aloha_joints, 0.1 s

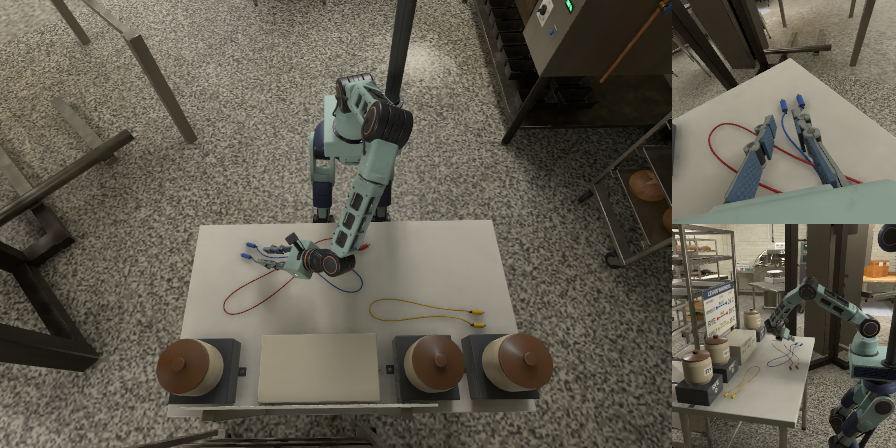R joints -13 53 -27 94 142 -59 130, 480 -278 75, -29 -77 -56, -94 35 0, 29. Torso joints 370. Base. Camera 883 -57 1092, -45 -1 -89, 1 100 -2
[-0.224, 0.930, -0.477, 1.632, 2.470, -1.023, 2.269, 0.21, 0.370, 0.000, 0.000, 0.000]

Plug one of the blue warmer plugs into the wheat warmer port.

[-0.207, 0.933, -0.485, 1.648, 2.453, -0.986, 2.269, 0.21, 0.370, 0.000, 0.000, 0.000]
